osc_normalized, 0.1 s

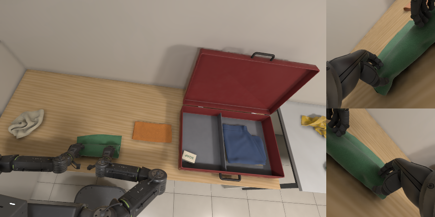R 388 -96 836, 5 0 -100, 100 8 5, 34, tips 13 16 105, 18 63 105, 3 62 105, -10 62 102, -23 64 92. L 387 72 834, 5 -1 -100, -99 10 -5, 35, tips 12 -15 105, 18 -63 105, 4 -63 106, -10 -62 103, -24 -65 92. Base. Camera 180 -328 1965, 45 -7 -89, 7 -99 12

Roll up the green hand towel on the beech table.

[0.002, -0.003, 0.013, -0.018, 0.076, 0.001, -0.10, 0.000, 0.000, 0.000, 0.000, 0.000, 0.000, 0.000, 0.000, 0.000, 0.000, 0.000, 0.000, 0.001, 0.012, 0.002, 0.009, 0.000, 0.007, 0.005, 0.073, -0.001, -0.09, 0.000, 0.000, 0.000, 0.000, 0.000, 0.000, 0.000, 0.000, 0.000, 0.000, 0.000, 0.000, 0.000, 0.000, 0.000, 0.000, 0.000, 0.000]
